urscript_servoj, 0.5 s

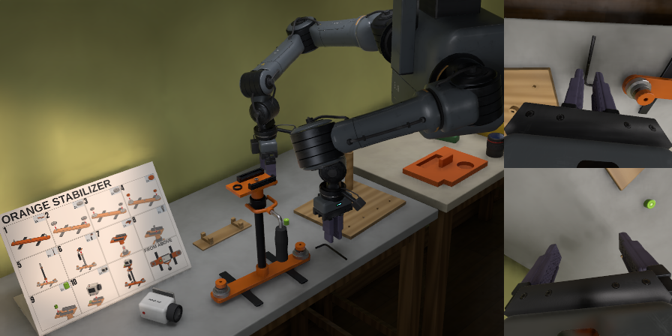R joints 71 60 -90 112 -78 -15 140, 395 -309 104, 0 0 -100, 0 100 0, 94. L joints 80 2 -116 109 -68 -18 129, 274 -15 50, 0 0 -100, 92 39 0, 18. Torso joints 516. Base. Camera 669 1468 1049, -11 -88 -46, -99 16 -6
servoj([1.2307, 1.0555, -1.5678, 1.9631, -1.3597, -0.2650, 2.4502]) # right
rq_move(0) # right
servoj([1.3889, 0.0339, -2.0271, 1.8984, -1.1860, -0.3174, 2.2469]) # left
rq_move(206) # left
set_torso([0.516])
set_base([0.000, 0.000, 0.0000])

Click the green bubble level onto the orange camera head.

set_base([0.002, -0.003, -0.1619])
